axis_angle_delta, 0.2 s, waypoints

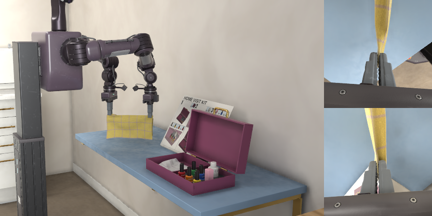R 534 -18 156, 0 0 -100, 73 68 0, 3. L 372 154 156, 0 0 -100, -73 -68 0, 3. Base. Camera -544 -2029 607, 49 85 -18, 87 -50 0

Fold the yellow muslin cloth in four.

right position: 0.5 -0.3 0.0; rotation: 0.05 -0.24 0.97 2.3; gripper: 0.5
left position: -0.3 -1.0 0.0; rotation: -0.01 0.01 1.00 2.1; gripper: 0.5
base: 0.0 0.0 0.0
